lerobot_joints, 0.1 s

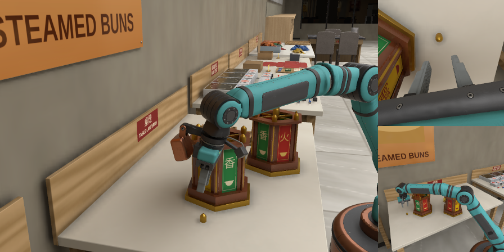R joints -49 32 64 -9 76 48, 696 692 117, 20 1 -98, -5 100 0, 38. Camera 417 1602 580, 32 -90 -29, -94 -33 0
{"j1.pos": -49.5, "j2.pos": 32.1, "j3.pos": 64.4, "j4.pos": -8.8, "j5.pos": 75.5, "j6.pos": 48.1, "grip.pos": 34}

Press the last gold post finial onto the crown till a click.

{"j1.pos": -49.6, "j2.pos": 32.4, "j3.pos": 68.8, "j4.pos": -9.5, "j5.pos": 70.7, "j6.pos": 50.9, "grip.pos": 34}
